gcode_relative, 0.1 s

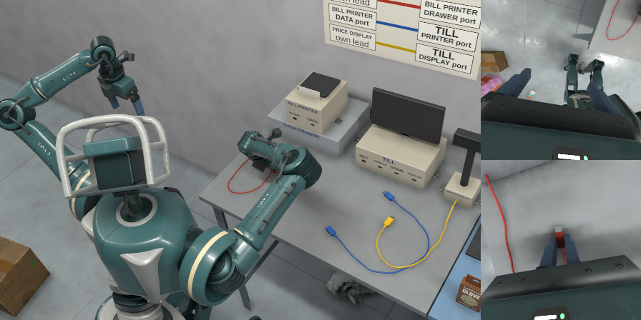R 541 2 16, 44 -1 -90, -2 -100 0, 16. L 281 308 344, 0 0 -100, 0 -100 0, 110. Base. Camera -314 -771 1197, 49 53 -70, 61 -77 -16

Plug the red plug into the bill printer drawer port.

T1 G91 G1 X0.0 Y0.0 Z10.5 A0.0 B0.0 C0.0 S0.0
